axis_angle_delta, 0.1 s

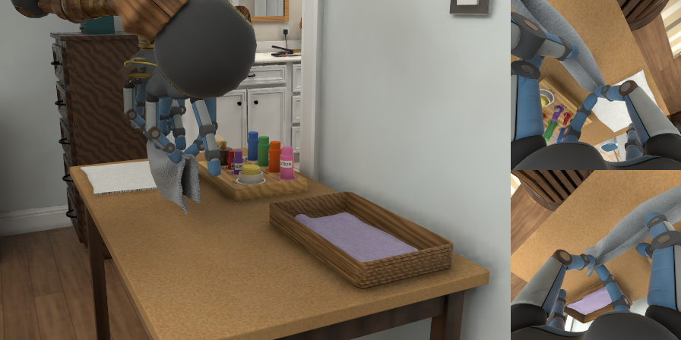R 464 8 152, -1 0 -100, 99 14 -1, 6, tips 0 -16 176, 116 0 177, 2 10 173, -116 0 177. L 467 211 152, -1 0 -100, -99 -14 1, 2, tips 0 13 175, 116 0 177, 1 -8 173, -127 0 173. Base. Camera 162 -975 408, 40 88 -27, 91 -41 0

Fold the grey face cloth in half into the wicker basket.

right position: 0.0 0.0 1.0; rotation: 0.04 0.99 0.17 0.2; gripper: 0.0; thumb: 0.0 0.8 -0.5; index: 0.0 0.0 0.0; middle: -0.2 -0.8 -0.5; ring: 0.0 0.0 0.0
left position: 0.0 0.0 1.0; rotation: 0.73 0.61 -0.31 0.1; gripper: 0.0; thumb: 0.0 -0.7 -0.4; index: 0.0 0.0 0.0; middle: -0.1 0.8 -0.5; ring: -0.3 0.0 -0.2
base: 0.0 0.0 0.0
